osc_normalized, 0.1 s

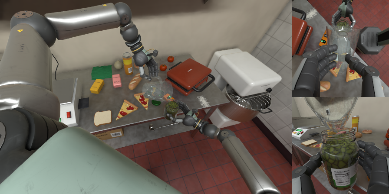R 562 105 887, 15 99 -3, 99 -15 0, 76, tips 0 -48 145, 23 45 147, 0 46 146, -23 46 146. L 571 265 1076, 1 -49 -87, -100 5 -4, 16, tips 0 19 144, 23 -15 146, 0 -15 146, -23 -15 146. Camera 124 40 1523, 54 31 -78, 50 -87 0

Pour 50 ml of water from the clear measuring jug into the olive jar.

[0.000, 0.000, 0.000, 0.000, 0.000, 0.000, 0.02, 0.000, 0.000, 0.000, 0.000, 0.000, 0.000, 0.000, 0.000, 0.000, 0.000, 0.000, 0.000, -0.004, -0.018, 0.016, 0.031, -0.001, -0.001, 0.99, 0.000, 0.000, 0.000, 0.000, 0.000, 0.000, 0.000, 0.000, 0.000, 0.000, 0.000, 0.000]
